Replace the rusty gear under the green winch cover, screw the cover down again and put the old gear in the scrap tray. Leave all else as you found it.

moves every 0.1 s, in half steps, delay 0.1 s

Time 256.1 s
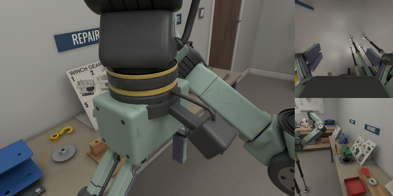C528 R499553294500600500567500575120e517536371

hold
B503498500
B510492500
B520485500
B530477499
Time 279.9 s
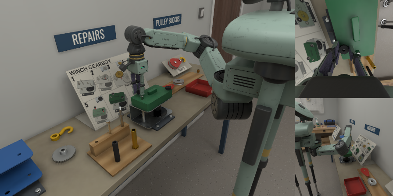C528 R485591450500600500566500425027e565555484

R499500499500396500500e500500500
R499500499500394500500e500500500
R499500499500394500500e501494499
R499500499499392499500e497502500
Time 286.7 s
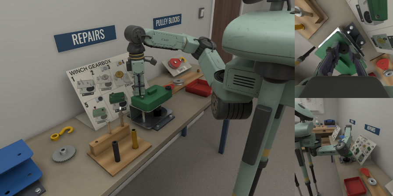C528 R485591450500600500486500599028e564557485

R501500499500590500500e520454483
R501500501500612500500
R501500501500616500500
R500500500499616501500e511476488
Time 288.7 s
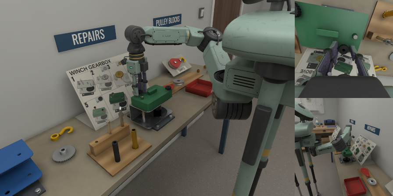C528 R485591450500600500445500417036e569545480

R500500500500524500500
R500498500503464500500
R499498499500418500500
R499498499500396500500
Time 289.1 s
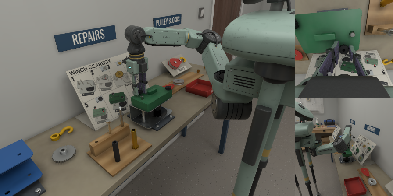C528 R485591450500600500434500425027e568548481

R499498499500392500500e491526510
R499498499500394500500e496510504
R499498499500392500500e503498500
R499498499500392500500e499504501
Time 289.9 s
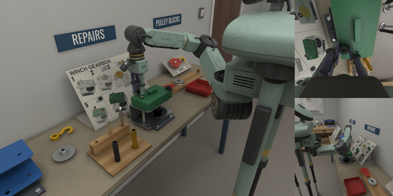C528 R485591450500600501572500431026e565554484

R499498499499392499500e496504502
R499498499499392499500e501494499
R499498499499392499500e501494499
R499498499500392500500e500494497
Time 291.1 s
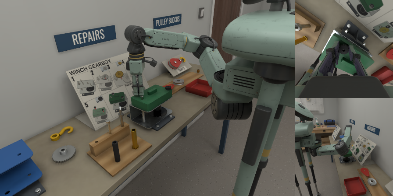C528 R485591450500600500513500599026e565555484

hold
hold
hold
R500498497500502500510
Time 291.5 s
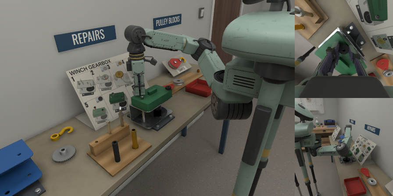C528 R485591450500600500485500599026e563558485

R500498497500508500509
R500498500500536500500e509476492
R501500501500566500500
R500500500500580500500
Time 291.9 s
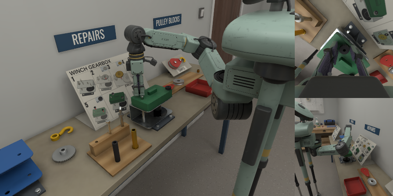C528 R485590450500600500502500600036e564556484

R500500500500584500500
R500500500500584500500
R500500500499578501487e518462483
R500500500499552501500
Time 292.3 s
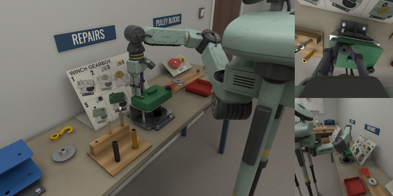C528 R485591450500600500558500581035e567548481

R501500501500518500500
R500500497500470500500
R500500497500432500500
R500498497499416499500
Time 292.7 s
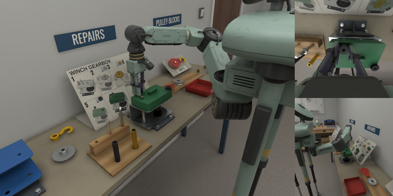C528 R485591450500600500559500581027e569546480

R500498497499412499500e481538515
R500496497500410500500
R500494497500416500500
R499498499500444500500
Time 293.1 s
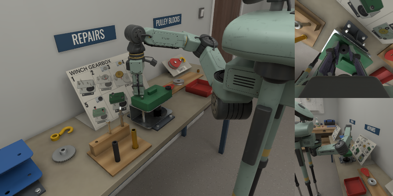C528 R485590450500600500509500600026e565554484

hold
hold
hold
R501482501499504499500
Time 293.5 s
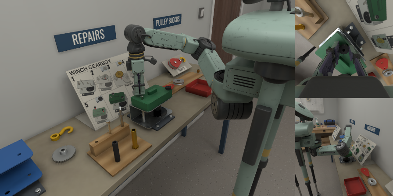C528 R485590450500600500485500599026e563557485

R503466505499510499500
R514458523500518500500
R525462547500526500500
R536472570500536500500e556486494
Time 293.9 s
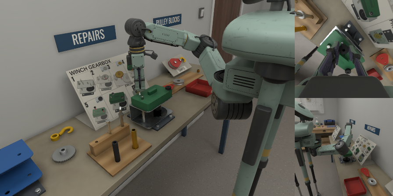C528 R487583453500600500494500600026e565554484

R544484585500546500500
R548494594500552500500
R548500594500552500500
R549504595501552499500
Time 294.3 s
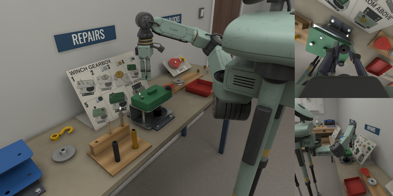C528 R496580471500600499528501596026e577553483

R550510594503550500500
R544530585503546500500e554492484
R537556573501540499500e551488482
R527580554501526499500e543508491
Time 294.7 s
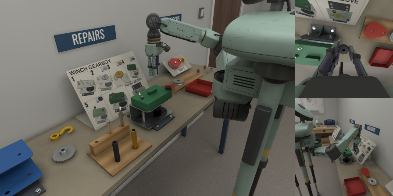C528 R505585490500600500559500581026e589554481

R517594534501512501500
R509604516
R505606507
R500594500500500500500
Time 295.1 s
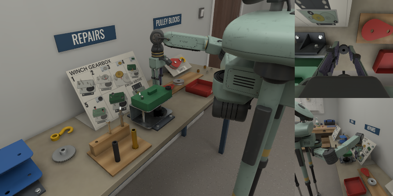C528 R509605496500600500566500575026e596559481

R500584500
R500570500
R500558500
R500542497
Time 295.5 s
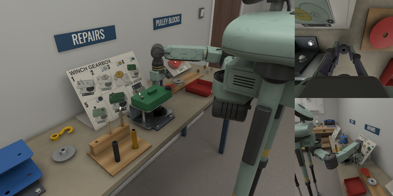C528 R509622496500600500566500575026e597568483

R500528500
R500512500
R500504500
hold
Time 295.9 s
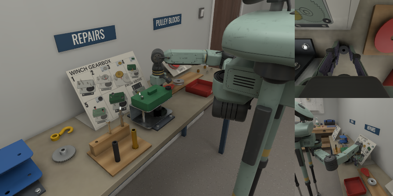C528 R509627496500600500566500575026e598572483

hold
R500500500500500500512
hold
hold
hold
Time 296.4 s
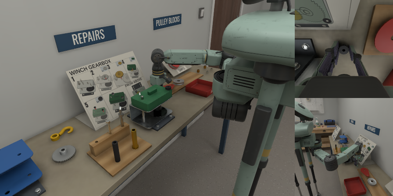C528 R509627496500600500566500575033e598572483

hold
hold
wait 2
R500486500
R500462500
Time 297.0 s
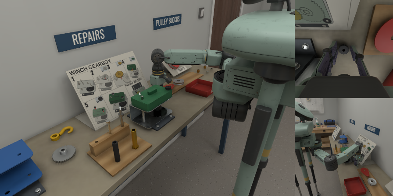C528 R509627496500600500566500575039e598572483

R500434500
R500412500
R500400500
R500392497
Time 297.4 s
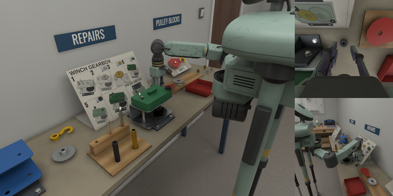C528 R509612496500600500566500575039e597566482

R502398491500502500500
R505412486500508500500
R505428480500532500500
R507444474499568499500e504440474
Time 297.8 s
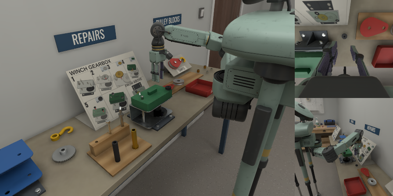C528 R510592494499600500570500572039e596556480

R507458471499596499500e511434467
R510466468500606500500e512446468
R509476465500608500500e512474481
R509484465500608500500e511496494
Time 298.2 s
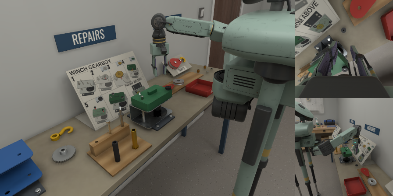C528 R511583488500600501599500514039e597544474

R509490465499608501500e507508501
R509494465499606501500e510510501
R509496465499606499500e510504498
R509498465499606499500e508502497
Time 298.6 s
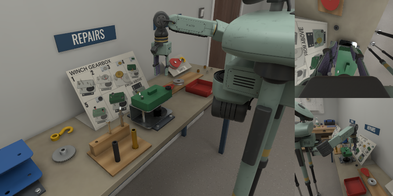C528 R513581481500600500586501449039e600544473

R509500465500606500500e508508500
R509500465500608500500e510508501
R508502467500606500500e508500497
R508504467500608500500e508500497
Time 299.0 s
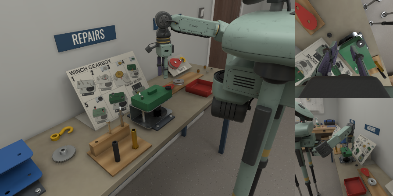C528 R515581473500600500517500401039e602545472

R509504465499608501500e510506498
R511504464499606501500e510504498
R511508464500606500500e510500495
R511514464499608499500e510500495
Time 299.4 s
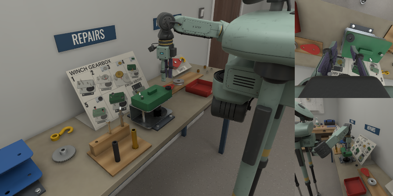C528 R517582467500600500452500412039e604545472

R508524467499606501500e510508498
R507534474499606501500e511502494
R503538484500588500500e510510501
R502536491499560499500e503514505
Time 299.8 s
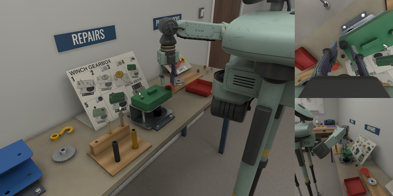C528 R519588460500600500402500479039e606545471

R501524499499530499500e503512505
R500512500500512500500
hold
hold
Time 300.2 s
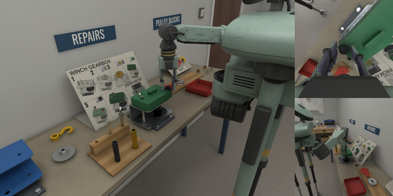C528 R519592459500600500400500499039e607547471

hold
hold
hold
R500500503
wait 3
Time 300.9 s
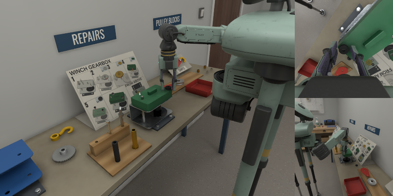C528 R519592460500600500400500498039e607547471

R500500500500500500479
R500500500500498500500
hold
R500500500500490500500
R500498500500452500500
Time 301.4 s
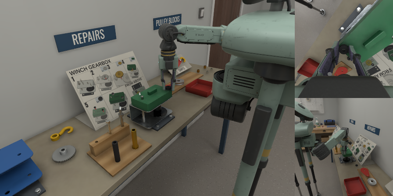C528 R519592460500600500400500497027e607547471

R500498500500410500500
R499498501500388500500e486540525
R499498501500386500500e495514509
R499498501500386500500e497504503
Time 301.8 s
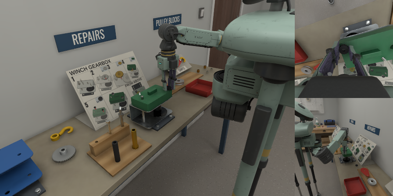C528 R519592460500600500422500438026e604555476

R499498501500388500500e499502501
R499498501500386500500e501496499
R499498501500384500500e503494497
R499498501500386500500e499502501
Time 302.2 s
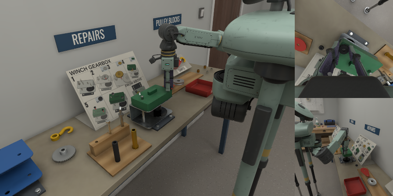C528 R519592460500600500491500400026e604555476

R499498501500384500506e500496497
R499498501500384500500e501492496
R499498501500388500500e503490494
R499498501500388500500e500492497
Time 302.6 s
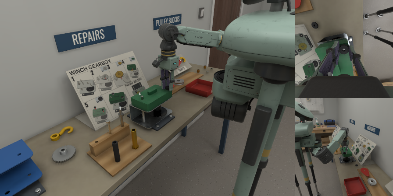C528 R519592460500600500568500427026e605555476

R499498501500386500500e497498500
R499498501500384500500e496500502
R499498501500384500500e499496499
R497498500500386500500e499494499
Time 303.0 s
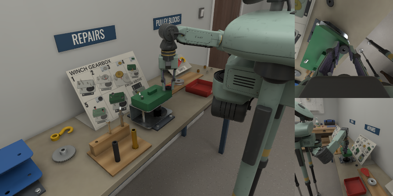C528 R519592460500600500600500499026e605555476

R497498500500384500500e496500502
R497498500500386500500e496502502
R497498500500384500500e499496499
R497498500500384500500e492514509
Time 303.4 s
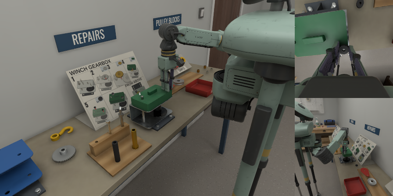C528 R519592460500600500567501574026e605555476

R499498499501394499500
R499498499500430500500
R499498499500472500500
hold
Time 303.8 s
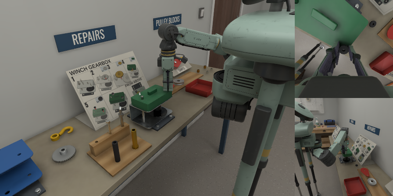C528 R519592460500600500514500599026e602561479

hold
R500500500500504500510
R500500500500512500509
R499498499500550500500e515466484
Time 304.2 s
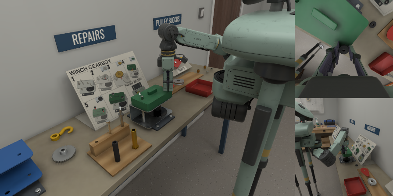C528 R519592460500600500513500599027e602561479

R499498499500590500500
R500500500500610500500e528432460
R501500501500614500500
R501500501500614500500e515458471
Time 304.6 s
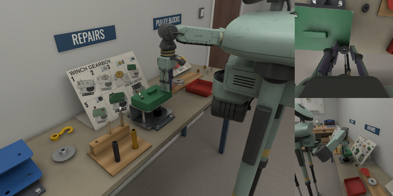C528 R519592459500600500561500579036e605551474

R500500500501614501500e507486490
R500500500500614500500e500506503
R500500500500616500500e500504503
R500500500500614500500e501500499
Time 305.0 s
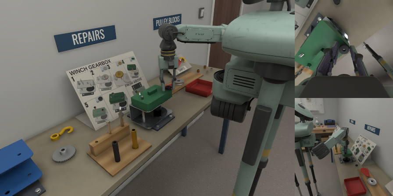C528 R519592460500600500600500498035e607546470

R500500500500614500500e500500500
R500500500500612500500e501502501
R500500500500614500500e501496499
R500500500500614500500e500500500
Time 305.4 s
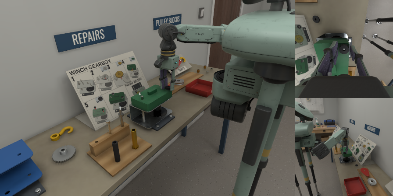C528 R519592460500600500574500433035e607546471

R500500500500616500500e500504503
R500500500500614500500e499508504
R500500500500614500500e499502501
R500500500500614500500e501496496
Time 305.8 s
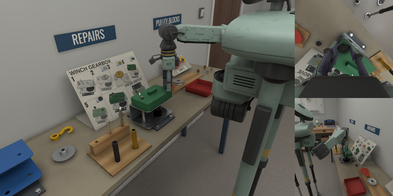C528 R519592460500600500500500400035e607546471

R500500500500612500500e500492494
R500500500501616499500e500498500
R500500500500614500500e499502501
R500500500500614500500e499508504
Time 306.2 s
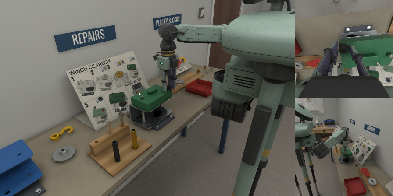C528 R519592460500600500420500440035e607545470

R500500500500608500487e501498499
R500500500500568500500
R500500500500522500500
R500500500500462500500
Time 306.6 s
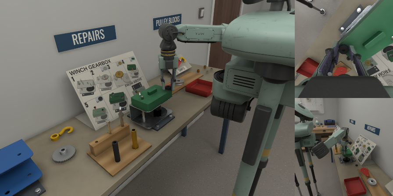C528 R519592460500600500400500497027e608545470

R500500500500412500500
R500500500500388500500
R500500500500384500500e486540525
R500500500500384500500e496512507
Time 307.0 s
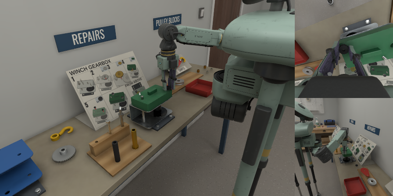C528 R519592460500600500419500441026e605553475

R500500500500384500500e501498499
R500500500500384500500e500502500
R500500500500386500500e499504501
R499500501500382500500e500500500
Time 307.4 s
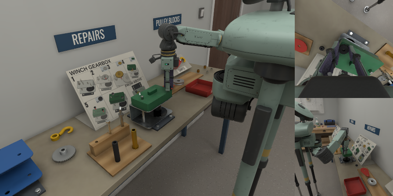C528 R519592459500600500490500401026e604555476

R499500501500384500500e501498499
R499500501500386500500e499502501
R499500501500384500500e501496499
R499500501500386500500e503494497
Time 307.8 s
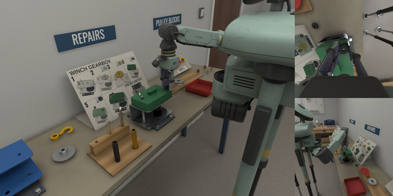C528 R519591459500600500559500420026e604555476

R499500501500384500500e501492496
R499500501500386500500e500496497
R499500501500384500500e497500500
R499500501500384500500e497506503
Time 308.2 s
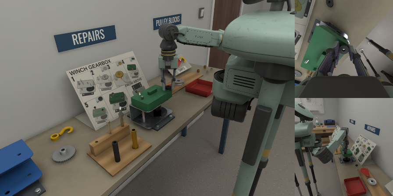C528 R519591460500600500599500488026e605554475

R497500500500386500500e497498500
R497500500500386500500e499496499
R497500500500386500500e496500502
R497500500500382500500e496506504
